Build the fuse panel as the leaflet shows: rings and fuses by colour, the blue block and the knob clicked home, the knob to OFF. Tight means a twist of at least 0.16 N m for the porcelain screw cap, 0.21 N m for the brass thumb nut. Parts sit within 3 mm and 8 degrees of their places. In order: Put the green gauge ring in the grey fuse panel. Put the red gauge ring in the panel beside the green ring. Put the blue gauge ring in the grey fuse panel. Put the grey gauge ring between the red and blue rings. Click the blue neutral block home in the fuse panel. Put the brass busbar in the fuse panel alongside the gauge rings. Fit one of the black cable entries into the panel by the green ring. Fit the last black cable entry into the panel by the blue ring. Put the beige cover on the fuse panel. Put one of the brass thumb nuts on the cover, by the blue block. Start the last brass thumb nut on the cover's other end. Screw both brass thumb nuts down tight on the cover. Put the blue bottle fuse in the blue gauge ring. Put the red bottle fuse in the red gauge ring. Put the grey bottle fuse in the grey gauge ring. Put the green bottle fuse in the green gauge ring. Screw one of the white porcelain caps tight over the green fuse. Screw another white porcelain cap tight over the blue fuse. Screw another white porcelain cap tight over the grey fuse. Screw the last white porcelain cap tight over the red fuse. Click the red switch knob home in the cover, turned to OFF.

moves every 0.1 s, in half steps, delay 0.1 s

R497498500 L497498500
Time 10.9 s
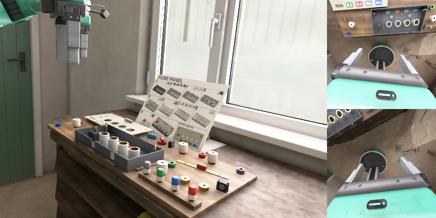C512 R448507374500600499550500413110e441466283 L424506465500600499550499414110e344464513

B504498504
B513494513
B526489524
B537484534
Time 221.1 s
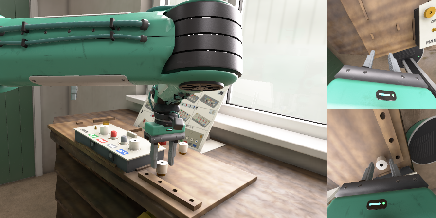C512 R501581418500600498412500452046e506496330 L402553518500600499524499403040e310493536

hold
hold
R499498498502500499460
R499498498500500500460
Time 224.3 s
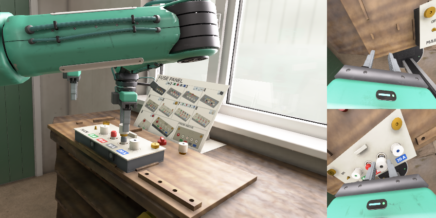C512 R468563447500600499535499406032e505488364 L401553518500600499524499403040e310493536

R499510498
R499514498
R500516497
R500516497
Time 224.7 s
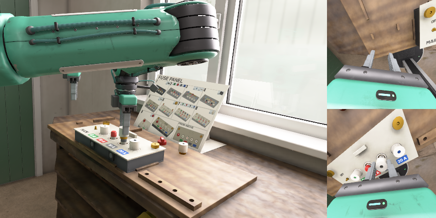C512 R468566447500600499535499406032e505490365 L401553518500600499524499403040e310493536

R499516498
R499514498
R499510498
hold
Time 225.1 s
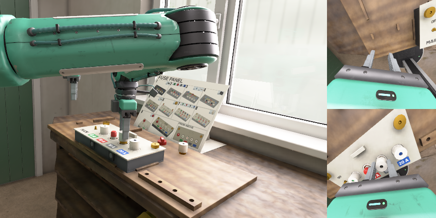C512 R468570447500600499535499406032e506491365 L401553518500600499524499403040e310493536

R500500500
hold
hold
R499500498500528500500
R499502498500560500500e498494504
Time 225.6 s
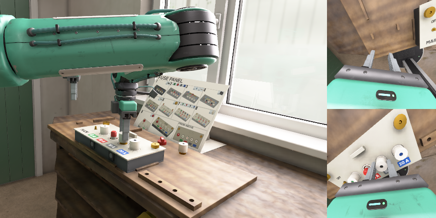C512 R468570447500600499533499406032e506491365 L401553518500600499524499403040e310493536

R499502498500586500500
R499502498500602500500
R500502500500610500500
R500502500500614500500e497492508
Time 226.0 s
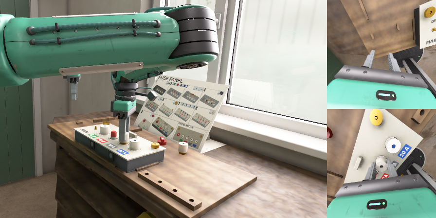C512 R468570447500600499467499406032e505490365 L401553518500600499524499403040e310493536

R500502500499614498500
R500502500499614498500
R500502500500614500500
R500502500500612500500e498494504
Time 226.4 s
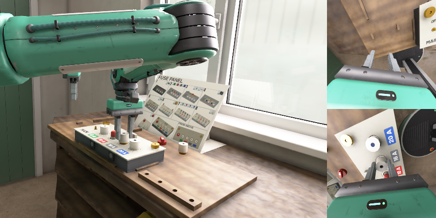C512 R468570446501600499407500463032e505489366 L401553518500600499524499403040e310493536

R500502500500612500500
R500502500500614500500
R500502500500614500500
R500502500500614500500e497494508
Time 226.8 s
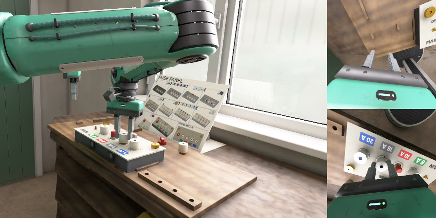C512 R468571446500600499410501544032e505488366 L401553518500600499524499403040e310493536

R500502500500614500500
R500502500499614498500
R502502499499612498500e497492508
R502502499500612500500
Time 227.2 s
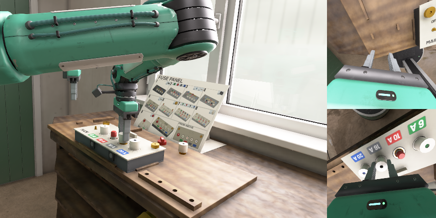C512 R468571447500600499474501597032e504485367 L401553518500600499524499403040e310493536

R502502499499614498500
R502502499499610498500e497490508
R502500499500594500500
R502500499500574500500
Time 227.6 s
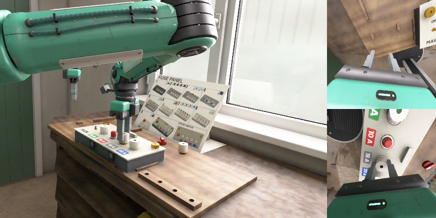C512 R468571447501600499552500585032e504483367 L401553518500600499524499403040e310493536

R502500499500542500500
R502500499500516500500
hold
hold
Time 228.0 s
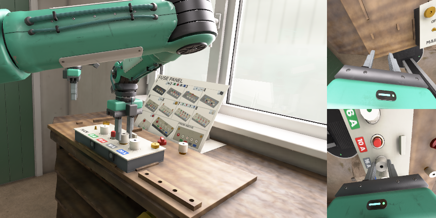C512 R468571447501600499573500568032e504483367 L401553518500600499524499403040e310493536

R502500499500482500510
R502500499500460500507
R500500497500428500500e500504503
R497498497500400500500
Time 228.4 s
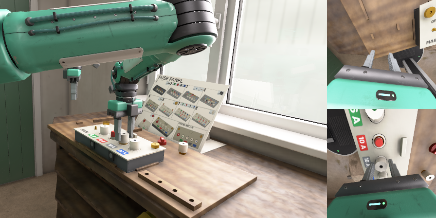C512 R469571447500600499557500582039e504484367 L402553518500600499524499403040e310493536

R497498497500386500500
R499498498500384500500
R500498500500384500500e501506502
R500498497500384500500
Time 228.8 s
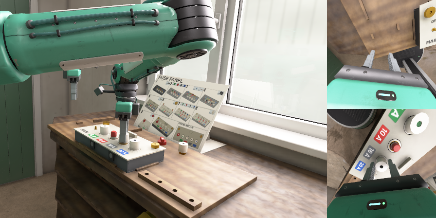C512 R468571447500600499476501597039e504486367 L401553518500600499524499403040e310493536

R500498497500384500500
R500498497501384502500e502506499
R499498498501384502500
R499498498500384500500
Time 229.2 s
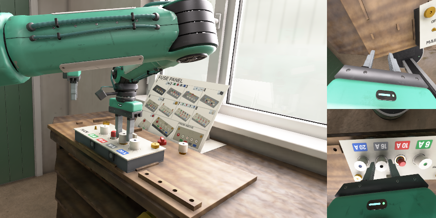C512 R469571447500600499410501544039e505487366 L402553518500600499524499403040e310493536

R499500498500384500500
R500498497501384502500e502508499
R500498497501384502500
R499498498500384500500
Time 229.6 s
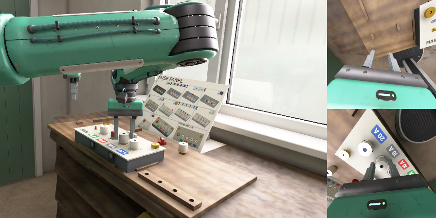C512 R468571447500600499409500459039e505489366 L402553518500600499524499403040e310493536

R499500498500384500500e501506502
R500498500500384500500
R499498498500384500500
R499498498501384502500e502508499
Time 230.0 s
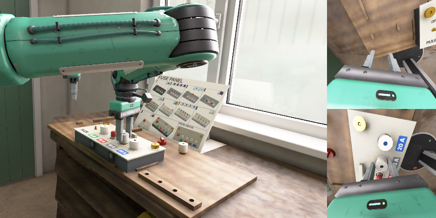C512 R468571447501600499473499404039e505491366 L401553518500600499524499403040e310493536

R500498497501384502500
R500498497500388500500
R499500498500410500500e498500507
R499500498500438500483
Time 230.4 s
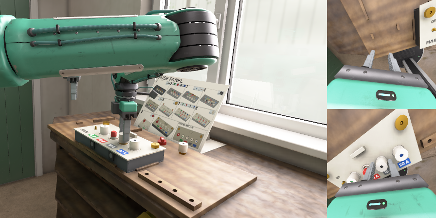C512 R468571447500600499554499416039e506491365 L401553518500600499524499403040e310493536

R499498498500468500500
hold
hold
hold
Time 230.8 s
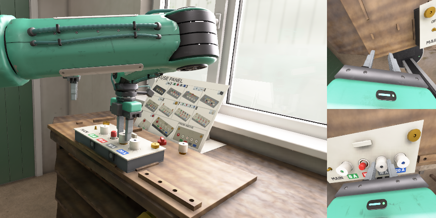C512 R468571447500600499570499429032e506491366 L401553518500600499524499403040e310493536

hold
R499498498500528500500
R499498498500560500500
R499498498500586500500
R499498498500602500500
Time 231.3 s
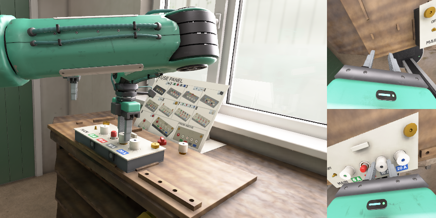C512 R468571447500600499546499411032e506491365 L402553518500600499524499403040e310493536

R499498498500610500500e498494504
R499498498500612500500
R499498498499612498500
R499498498500612500500e497496508
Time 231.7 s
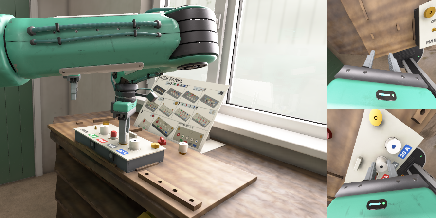C512 R468571446500600499466500406032e505491366 L402553518500600499524499403040e310493536

R497498500500612500500
R498498501500612500500
R498498501500612500500e498496507
R498498501500612500500
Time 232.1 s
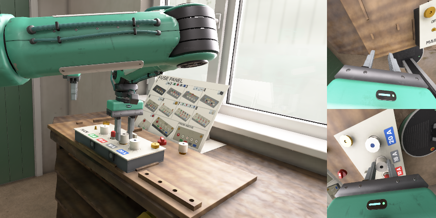C512 R468571446501600499407500463032e505489366 L402553518500600499524499403040e310493536

R500498500500612500500e497490505
R500498500500612500500
R501498502500612500500
R501498502500612500500
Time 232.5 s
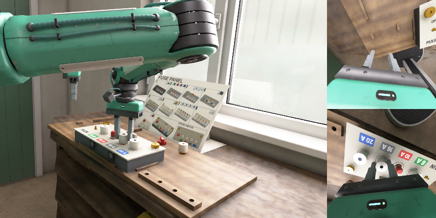C512 R468571446501600499411501545032e505488366 L401553518500600499524499403040e310493536

R501498502500612500500e497492508
R501498502500612500500
R503498500499612498500
R503498500499614498500e498494504
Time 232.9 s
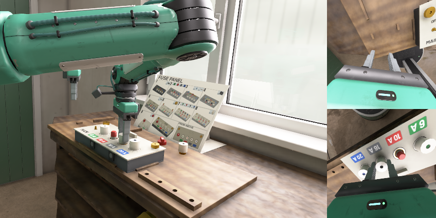C512 R468571446500600499474501597032e504486367 L401553518500600499524499403040e310493536

R502498499499614498500
R502498499499608498500e497488505
R502498499499592498500
R502498499499572498500
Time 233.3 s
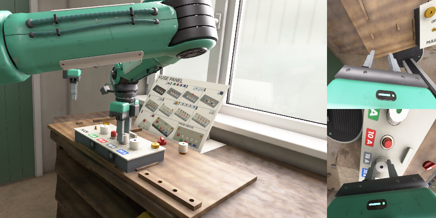C512 R468572447500600499553500585032e504484367 L401553518500600499524499403040e310493536

R502498499500542500500
hold
hold
hold
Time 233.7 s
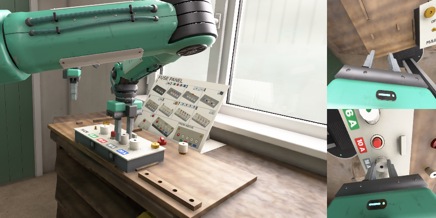C512 R468572447501600499573500568032e504484368 L401553518500600499524499403040e310493536

R500498497500482500510
R500498497500460500507
R500498497500428500500e500504503
R500498497500398500500
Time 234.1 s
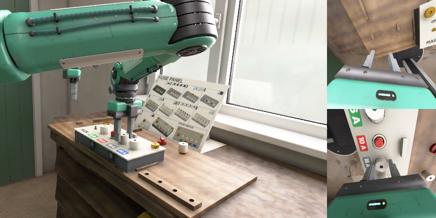C512 R468571447500600499557500582039e504484367 L402553518500600499524499403040e310493536

R500498497500386500500
R500500497500384500500e503512500
R499498498500384500500
R499498498500384500500e501508502
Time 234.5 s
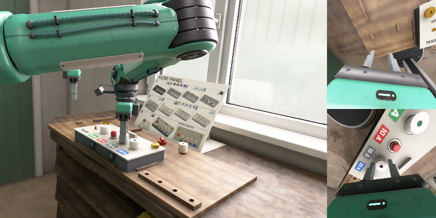C512 R468571447501600499476501597039e504486367 L402553518500600499524499403040e310493536

R499498498500384500500
R499498498501384502500e502508499
R500498497501384502500
R500498497500384500500
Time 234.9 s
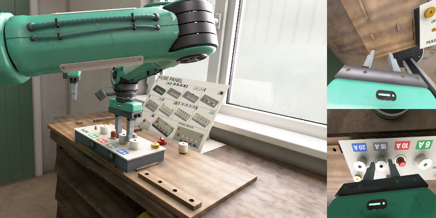C512 R468571447500600499410501544039e505488366 L401553518500600499524499403040e310493536

R499498498500384500500e501506502
R499500498500384500500
R500500497500384500500
R500498497501384502500e502508499
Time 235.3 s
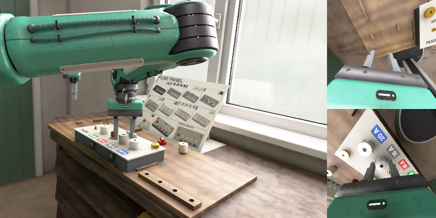C512 R468571447501600499409500459039e505490366 L401553518500600499524499403040e310493536

R500498500501384502500
R499498498500384500500
R499500498500384500500e501508502
R499498498500382500500
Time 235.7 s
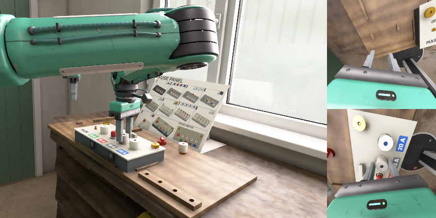C512 R468571447501600499474499404039e505491366 L401553518500600499524499403040e310493536

R500498497500384500500e500504503
R500498497500388500500
R499498498500410500500
R499500498500438500484
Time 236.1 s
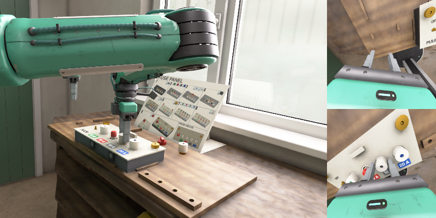C512 R468571447501600499555499416039e506492366 L401553518500600499524499403040e310493536

R499498498500468500500
hold
hold
hold
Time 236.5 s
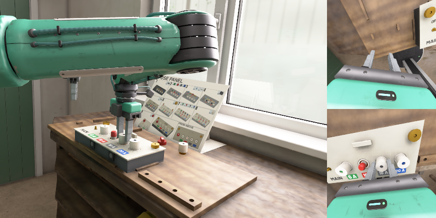C512 R468572447501600499571499429032e506493365 L402553518500600499524499403040e310493536

hold
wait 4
R500496497500528500500e497490505
R500496497500560500500
R499496498500586500500
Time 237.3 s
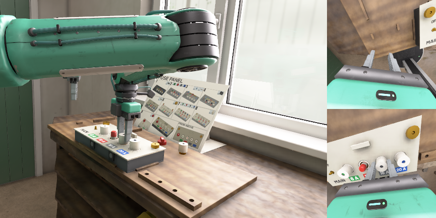C512 R468572447501600499554499416032e505491366 L401553518500600499524499403040e310493536

R499496498500604500500
R499496498500612500500e498494504
R499496498500614500500
R499496498500616500500
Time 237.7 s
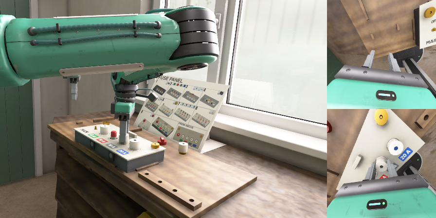C512 R468572447501600499475499403032e505490366 L402553518500600499524499403040e310493536

R499496498500616500500
R499496498500614500500e497494508
R500496500500614500500
R500496500500614500500
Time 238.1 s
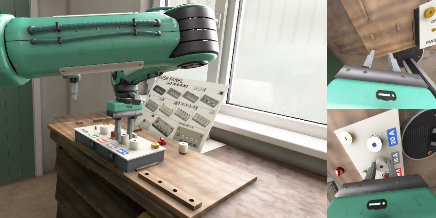C512 R468572446501600499410500456032e505490366 L402553518500600499524499403040e310493536

R500496500500614500500e497494508
R500496500500614500500
R500496500500614500500
R500496500500614500500e497490505
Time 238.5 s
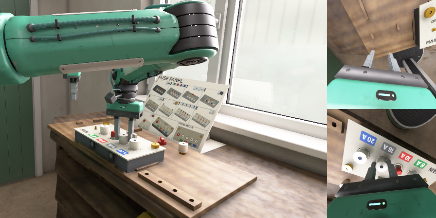C512 R468572446500600499408501539032e505489366 L402553518500600499524499403040e310493536

R500496500500614500500
R500496500500614500500
R500496500500614500500
R502496499499616498500e497492508
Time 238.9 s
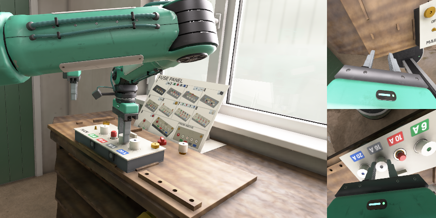C512 R468572447500600499469501595033e505487367 L402553518500600499524499403040e310493536

R502496499499614498500
R499496498500598500500e497490505
R499498498500576500500
R499498498500544500500
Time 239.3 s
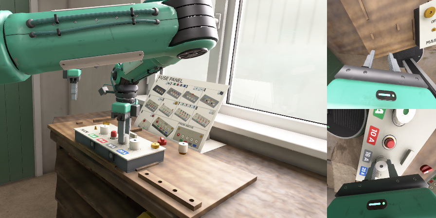C512 R468572446501600499538500592033e504485367 L402553518500600499524499403040e310493536

hold
hold
hold
R500498500500502500510
R500498500500502500508
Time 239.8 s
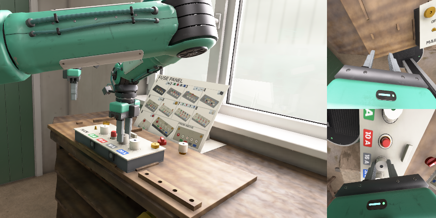C512 R468572447500600499544501590032e504485367 L401553518500600499524499403040e310493536

hold
hold
hold
hold
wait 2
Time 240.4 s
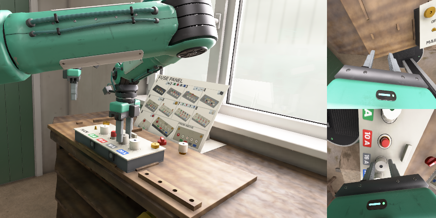C512 R468572447500600499545501589040e504485367 L401553518500600499524499403040e310493536

hold
R499500496
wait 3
R500484500
R500468500500498500500
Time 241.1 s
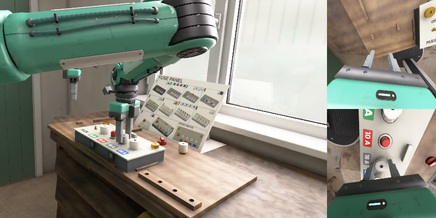C512 R468572446500600499545501589040e504484367 L401553518500600499524499403040e310493536

R503462500500492500500
R508468501500486500500
R521480503500472500500
R532492507500454500505
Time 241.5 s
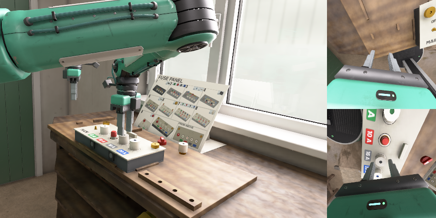C512 R470565447501600499537501593040e504482365 L401553518500600499524499403040e310493536

R544498512500436500500e503510497
R557498517500420500500e503510497
R565498518500408500500e504518499
R571498518502400499500e504522502
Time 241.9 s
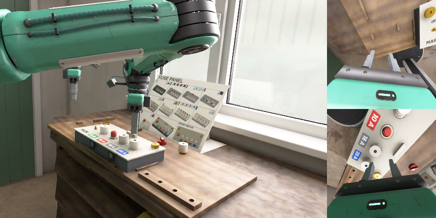C512 R481564450500600499486501599045e505485364 L401553518500600499524499403040e310493536

R575500520502396499500e504524505
R574498521500396500500e502522509
R572498520500396500500e502522511
R572498520502396499500e500518516
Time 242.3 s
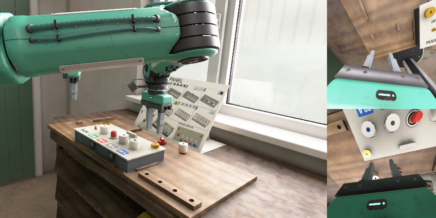C512 R497564455500600498421501561045e505489365 L402553518500600499524499403040e310493536

R571498521503398500500e500520518
R569498519502400499500e498518523
R561502516502412499500
R551510514502426499500
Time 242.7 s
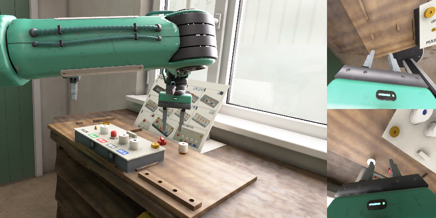C512 R513565459500600499400500490045e505493369 L402553518500600499524499403040e310493536

R538526510502444499500
R525540505500462500500
R515534503500478500500
R506522500502490499500
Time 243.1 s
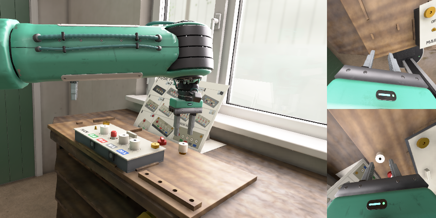C512 R520571461500600499411499455045e505498372 L402553518500600499524499403040e310493536

hold
hold
R500498497
hold
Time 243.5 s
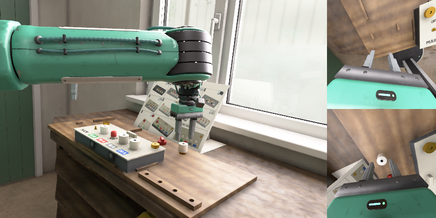C512 R521573462501600499412500452045e505499372 L401553518500600499524499403040e310493536

hold
R499498498
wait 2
R499512498
R499526498
R497534497498498501500
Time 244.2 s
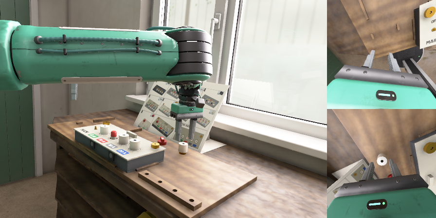C512 R521575462501600499412500452045e505500372 L401553518500600499524499403040e310493536

R496532498
R496524498
R499512498
hold
